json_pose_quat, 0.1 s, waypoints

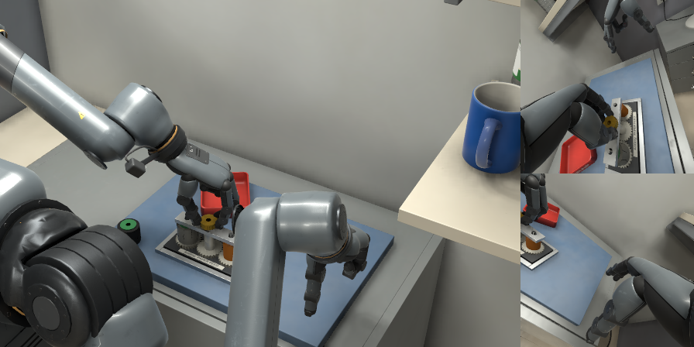R 435 -336 120, 0 0 -100, 100 -6 0, 96, tips 17 -13 122, 29 106 123, 6 107 125, -13 40 67. L 497 -95 103, 0 0 -100, -48 88 0, 18, tips 18 -28 123, 25 -64 125, 6 -61 124, -14 -42 56. Camera -315 -601 885, 72 37 -59, 46 -89 1
{"right": {"position": [0.435, -0.336, 0.120], "rotation": [0.000, -0.730, -0.684, 0.000], "gripper": 0.096, "thumb": [0.017, -0.013, 0.122], "index": [0.029, 0.106, 0.123], "middle": [0.006, 0.107, 0.125], "ring": [-0.013, 0.040, 0.067]}, "left": {"position": [0.497, -0.095, 0.103], "rotation": [0.001, -0.248, 0.969, 0.001], "gripper": 0.018, "thumb": [0.018, -0.028, 0.123], "index": [0.025, -0.064, 0.125], "middle": [0.006, -0.061, 0.124], "ring": [-0.014, -0.042, 0.056]}}

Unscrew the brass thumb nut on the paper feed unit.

{"right": {"position": [0.436, -0.336, 0.121]}, "left": {"position": [0.496, -0.093, 0.103], "rotation": [0.003, -0.619, 0.786, -0.001], "gripper": 0.003, "thumb": [0.020, -0.044, 0.118], "index": [0.024, -0.049, 0.120], "middle": [0.006, -0.053, 0.121], "ring": [-0.013, -0.042, 0.056]}}
